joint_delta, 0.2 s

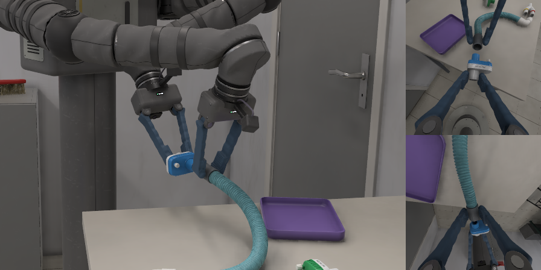R joints 78 9 -77 47 139 -134 94, 594 -83 907, -36 4 -93, -10 -99 0, 27. L joints 96 3 -116 116 -162 97 84, 476 -66 900, 63 -5 -78, -16 -98 -7, 24. Camera 1526 -897 1240, -74 63 -21, 65 76 2

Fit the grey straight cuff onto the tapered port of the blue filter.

R498513499527509505517473 L508495495491511489508476
